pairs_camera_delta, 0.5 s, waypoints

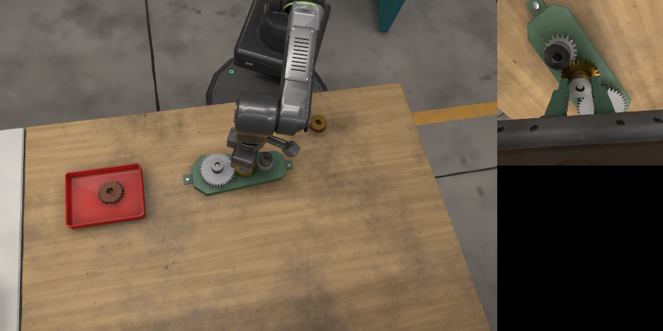R -5 -11 933, -7 37 93, -30 88 -38, 28. Base. Camera 929, 7 -38 -92

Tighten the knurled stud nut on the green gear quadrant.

position x=+0 y=+0 z=+0 rotation rx=-1.0 ry=+3.1 rz=+7.7 grip=+15 | base forward=+0 left=+0 turn_left=+0.0
